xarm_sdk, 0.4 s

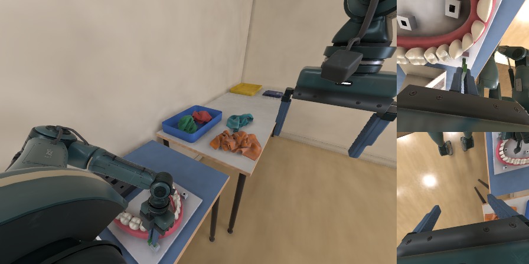R 416 6 493, 0 0 -100, 0 100 0, 110. L 203 310 87, -36 0 -93, 1 -100 0, 7. Base. Camera 102 52 647, 70 49 -52, 58 -82 0
right.set_servo_cartesian([416.3, 5.6, 493.4, 180.0, 0.0, 180.0])
right.set_gripper_position(850)
left.set_servo_cartesian([203.2, 309.5, 86.6, -179.8, 20.9, 0.8])
left.set_gripper_position(57)
base.move(0.0, 0.0, 0.0)

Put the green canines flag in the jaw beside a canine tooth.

right.set_servo_cartesian([416.6, 5.8, 493.3, 180.0, 0.0, 180.0])
left.set_servo_cartesian([203.9, 310.1, 84.7, -179.5, 20.4, 1.4])
left.set_gripper_position(172)
